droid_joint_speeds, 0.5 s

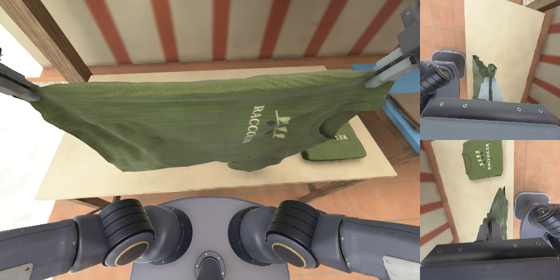R joints -51 -19 -15 81 -33 109 -74, 294 -293 532, 33 2 -94, -94 -6 -33, 6. L joints -50 -24 -10 83 -36 114 -66, 254 309 532, 33 2 -95, 94 6 33, 4. Torso joints 533. Base. Camera 39 1 732, 52 0 -86, 1 -100 0

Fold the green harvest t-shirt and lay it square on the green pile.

[0.12, -0.38, 0.35, 0.40, 0.01, 0.00, 0.21, 0.94, 0.49, -0.38, 0.39, 0.34, 0.15, -0.11, -0.07, 0.95, 0.000, 0.000, 0.000, 0.000]
